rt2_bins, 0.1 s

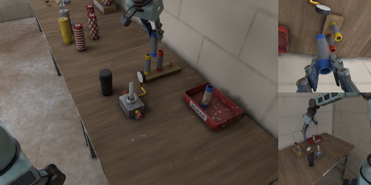R 654 -48 272, 50 9 -86, -19 98 -1, 26. Base. Camera 85 -510 662, 53 50 -68, 70 -72 2

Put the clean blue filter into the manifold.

0 109 125 127 129 127 134 232 128 128 128
